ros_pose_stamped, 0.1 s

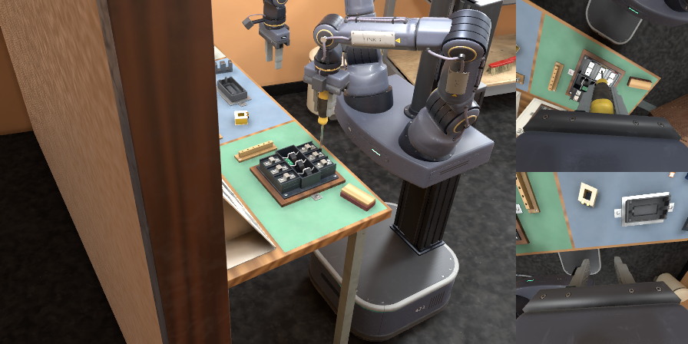R 339 -290 1028, 0 0 -100, 0 -100 0, 45. L 385 56 1065, 0 0 -100, -40 92 0, 29. Base. Camera 1146 1092 1915, -36 -67 -64, -88 48 0
right_pose: {position: {x: 0.3393, y: -0.2902, z: 1.0280}, orientation: {x: -1.000, y: -0.002, z: 0.000, w: 0.001}}
right_gripper: {position: 0.0454}
left_pose: {position: {x: 0.3847, y: 0.0557, z: 1.0653}, orientation: {x: 0.202, y: -0.979, z: 0.001, w: 0.000}}
left_gripper: {position: 0.0289}
base: {forward: 0.0000, left: 0.0000, turn_left: 0.000}

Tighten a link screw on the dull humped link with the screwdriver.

right_pose: {position: {x: 0.3394, y: -0.2902, z: 1.0278}, orientation: {x: -1.000, y: -0.002, z: 0.001, w: 0.001}}
left_pose: {position: {x: 0.3845, y: 0.0568, z: 1.0657}, orientation: {x: 0.417, y: -0.909, z: 0.000, w: 0.001}}
left_gripper: {position: 0.0003}
